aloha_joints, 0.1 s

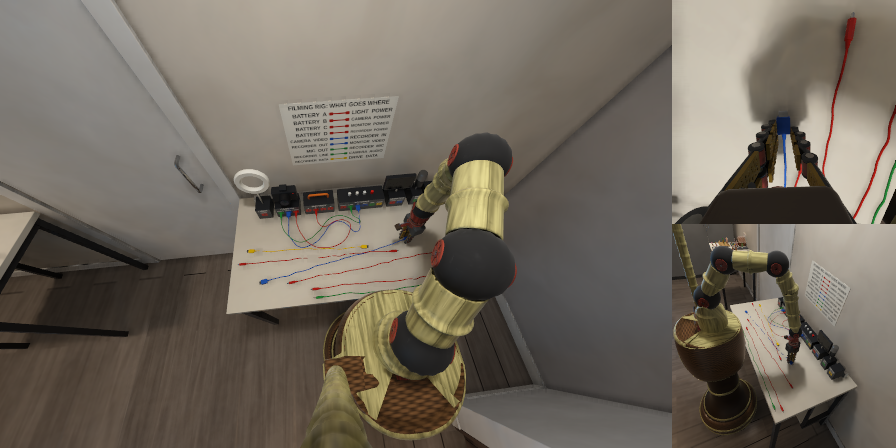R joints 25 30 47 88 -3 14 55, 476 -212 43, 1 -2 -100, -98 -22 0, 20. Torso joints 378. Base. Head -6 61. Camera 45 182 1051, 48 -5 -88, -11 -99 0
[0.439, 0.523, 0.822, 1.539, -0.056, 0.238, 0.966, 0.15, 0.378, 0.000, 0.000, 0.000, -0.109, 1.065]

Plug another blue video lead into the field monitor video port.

[0.493, 0.495, 0.783, 1.546, -0.035, 0.298, 0.750, 0.00, 0.378, 0.000, 0.000, 0.000, -0.109, 1.065]
